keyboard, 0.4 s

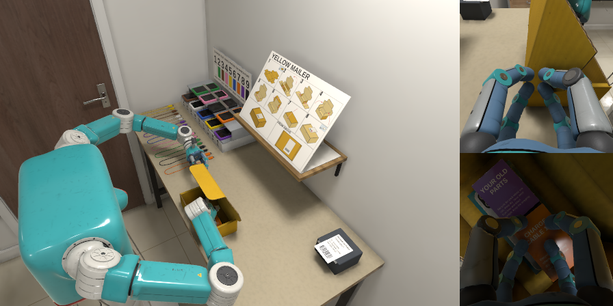R -83 996 774, 13 83 55, 56 39 -73, 32, tips 0 -22 123, 22 0 123, 0 22 124, -23 0 123. L -119 923 958, 45 26 -86, -54 -68 -49, 12, tips 0 12 123, 13 0 123, 0 -13 123, -11 0 122. Base. Camera 1900, 0 65 76, 100 0 0

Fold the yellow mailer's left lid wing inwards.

R> z15 middle 0 -1 0 L> a3 f2 s8 q1
